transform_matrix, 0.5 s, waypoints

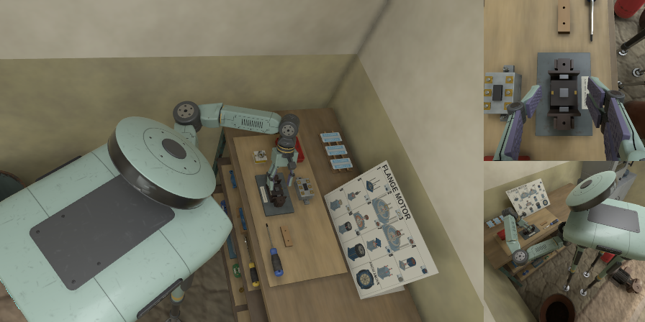R 626 -91 106, -22 -37 -90, -86 51 0, 66. Base. Camera -134 -335 1341, 48 27 -83, 71 -67 19
matrix: -0.464 -0.857 -0.223 0.626 -0.774 0.515 -0.369 -0.091 0.432 0.001 -0.902 0.106; gripper: 0.066
base: 0.000 0.000 0.000

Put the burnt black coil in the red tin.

matrix: -0.463 -0.857 -0.226 0.627 -0.769 0.515 -0.379 -0.090 0.441 -0.002 -0.897 0.057
